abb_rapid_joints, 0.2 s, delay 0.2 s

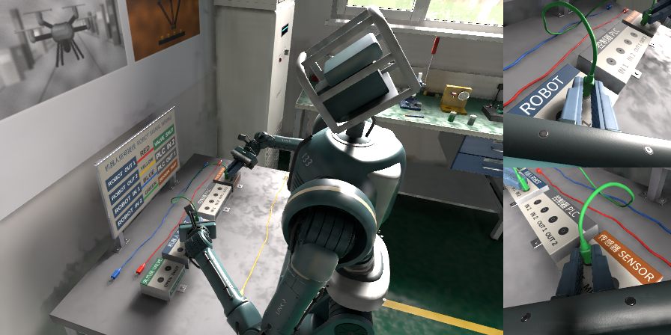R joints -1 50 0 88 -68 64 -80, 457 -323 867, 44 79 -43, 88 -48 1, 12. L joints 12 20 -34 105 57 -44 144, 456 -18 866, 42 -81 -40, -88 -47 1, 12. Torso joints 409. Base. Camera 74 714 1624, 22 -81 -55, -95 -29 5
T_ROB_R: MoveAbsJ [-1.0,49.6,-0.4,88.1,-67.8,63.8,-80.3], vmax, fine, tool0;
T_ROB_R: g_MoveTo 11.9;
T_ROB_L: MoveAbsJ [11.9,19.8,-33.6,105.1,57.2,-44.4,144.4], vmax, fine, tool0;
T_ROB_L: g_MoveTo 11.9;
Set_torso [409.2];
Set_base [0.0,0.0,0.0];

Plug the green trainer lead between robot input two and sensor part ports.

T_ROB_R: MoveAbsJ [-0.8,49.6,-0.8,88.0,-68.0,63.7,-80.0], vmax, fine, tool0;
T_ROB_R: g_MoveTo 25.9;
T_ROB_L: MoveAbsJ [11.8,19.9,-33.6,104.9,57.5,-44.0,143.9], vmax, fine, tool0;
T_ROB_L: g_MoveTo 25.9;
Set_base [-0.1,0.0,0.0];
